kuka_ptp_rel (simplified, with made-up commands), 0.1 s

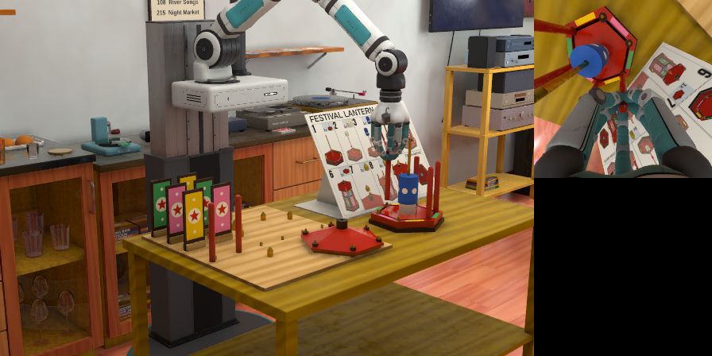R joints -14 44 88 0 47 -145, 644 144 177, 0 0 -100, -93 36 0, 9, tips 0 -12 146, 12 -4 147, 7 10 146, -8 10 146, -11 -4 147. Torso joints 801. Base. Camera 1925 -1450 605, -73 65 -24, 67 75 0

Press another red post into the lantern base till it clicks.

PTP_REL {A1 -0.01, A2 0.22, A3 0.03, A4 0.00, A5 -0.25, A6 0.01}
GRIP(10.6)
